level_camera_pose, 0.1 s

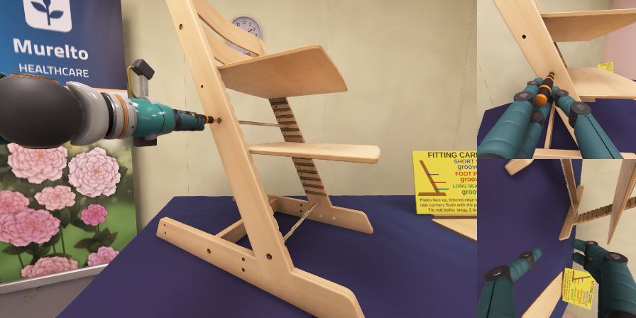R 422 140 247, -17 49 85, -11 -87 48, 46, tips 0 -32 145, 12 31 147, -12 32 146. L -82 -25 404, 52 -1 85, 85 9 -52, 0, tips 0 -3 150, 12 -29 158, -12 -7 155. Base. Head 5 7. Camera 362, 0 13 99, 100 0 0
R605535312483549585489413548046t500500500i500500500m500500500 L480494351552499585585509448000t500500500i500500500m500500500 B500500500 E500500

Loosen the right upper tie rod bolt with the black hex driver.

R606535312483549585489413548046 L480493352553499585585505447000t500466475i500559479m500510497
